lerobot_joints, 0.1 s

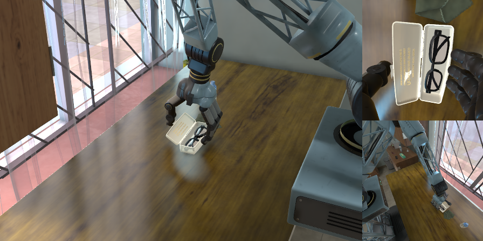R joints -13 50 -47 125 -96 -33 -102, 577 -251 48, 17 -8 -98, -98 -7 -17, 99, tips 0 -66 176, 30 56 178, 0 56 178, -30 58 178. Torso joints 484. Camera 70 902 752, 37 -80 -48, -91 -42 0
{"j1.pos": -13.1, "j2.pos": 49.7, "j3.pos": -47.4, "j4.pos": 124.5, "j5.pos": -95.6, "j6.pos": -33.0, "j7.pos": -101.7, "grip.pos": 65, "thumb_x.pos": 0.0, "thumb_y.pos": -66.3, "thumb_z.pos": 176.1, "index_x.pos": 30.3, "index_y.pos": 55.6, "index_z.pos": 178.1, "middle_x.pos": 0.0, "middle_y.pos": 56.1, "middle_z.pos": 178.1, "ring_x.pos": -30.3, "ring_y.pos": 57.7, "ring_z.pos": 177.9, "t1.pos": 483.9}

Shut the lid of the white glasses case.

{"j1.pos": -9.2, "j2.pos": 46.4, "j3.pos": -44.1, "j4.pos": 129.5, "j5.pos": -78.9, "j6.pos": -32.8, "j7.pos": -121.4, "grip.pos": 60, "thumb_x.pos": 0.0, "thumb_y.pos": -62.6, "thumb_z.pos": 176.2, "index_x.pos": 30.3, "index_y.pos": 51.6, "index_z.pos": 178.0, "middle_x.pos": 0.0, "middle_y.pos": 52.3, "middle_z.pos": 178.1, "ring_x.pos": -30.3, "ring_y.pos": 53.4, "ring_z.pos": 178.0, "t1.pos": 483.7}
